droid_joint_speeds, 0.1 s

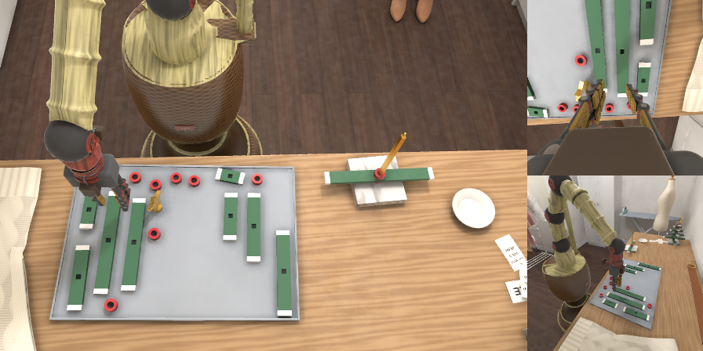R joints 14 8 23 99 0 49 -12, 545 -123 101, 0 0 -100, -3 -100 0, 43. Torso joints 147. Base. Camera 955 174 1080, -43 5 -90, 3 100 4

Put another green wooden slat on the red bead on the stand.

[0.13, 0.12, 0.05, -0.05, 0.00, -0.12, -0.13, 0.67, 0.000, 0.000, 0.000, 0.00]
